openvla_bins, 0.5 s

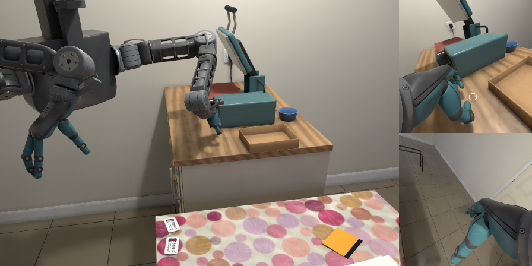R -316 64 752, 16 89 42, -72 40 -57, 96, tips 15 -12 123, 21 106 124, 4 106 125, -13 107 122. L 87 -10 1342, 40 82 41, -4 46 -88, 22, tips 17 -21 106, 17 -72 107, 6 -44 74, -10 -41 65. Base. Camera 612, -4 -90 -43

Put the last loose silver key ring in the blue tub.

128 128 128 128 128 128 255 128 128 128 128 128 128 128 128 128 128 128 128 135 132 137 128 128 128 49 128 127 128 128 129 128 127 128 128 128 128 129 128 128 128
